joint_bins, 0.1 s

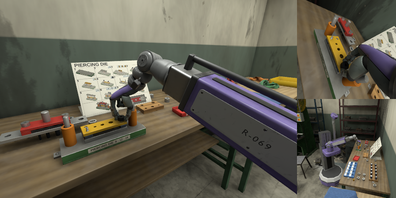R joints -53 110 49 16 -76 -26, 353 512 86, 0 -1 -100, 17 98 -1, 21, tips 16 29 122, 24 66 123, 6 65 123, -9 31 78, -18 32 69. Torso joints 471. Base. Camera -104 337 323, 93 14 -33, 15 -99 0

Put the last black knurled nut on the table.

128 128 128 128 128 128 14 128 127 128 128 128 128 128 128 128 128 128 128 128 128 127 128 128 128 128
